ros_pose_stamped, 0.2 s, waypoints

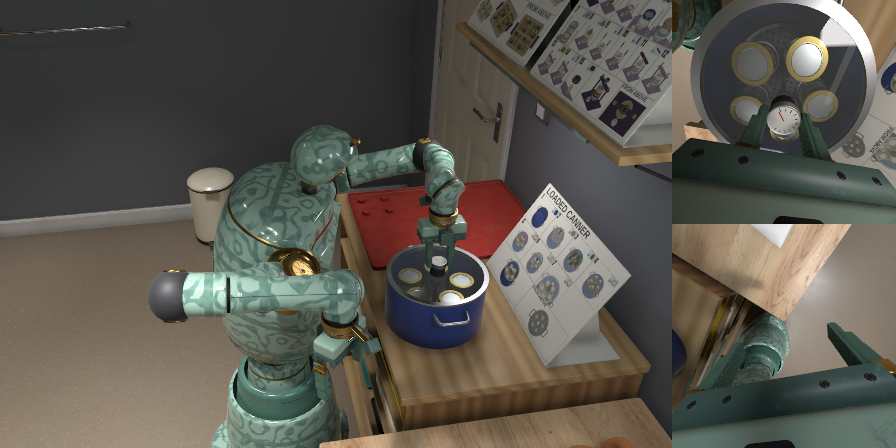R 229 -419 195, 0 0 -100, -48 -88 0, 110. L 437 -7 180, 0 -1 -100, 97 26 0, 40. Base. Camera 319 -1267 1100, -9 83 -54, 99 10 -1
right_pose: {position: {x: 0.2291, y: -0.4194, z: 0.1953}, orientation: {x: 0.969, y: -0.248, z: 0.002, w: 0.001}}
right_gripper: {position: 0.1100}
left_pose: {position: {x: 0.4365, y: -0.0071, z: 0.1800}, orientation: {x: 0.608, y: 0.794, z: -0.002, w: 0.003}}
left_gripper: {position: 0.0403}
base: {forward: 0.0000, left: 0.0000, turn_left: 0.000}

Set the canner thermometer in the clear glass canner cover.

right_pose: {position: {x: 0.2293, y: -0.4194, z: 0.1953}, orientation: {x: 0.969, y: -0.248, z: 0.002, w: 0.001}}
left_pose: {position: {x: 0.4354, y: -0.0065, z: 0.1775}, orientation: {x: 0.608, y: 0.794, z: 0.000, w: 0.004}}
left_gripper: {position: 0.0014}
base: {forward: -0.0001, left: 0.0000, turn_left: 0.000}
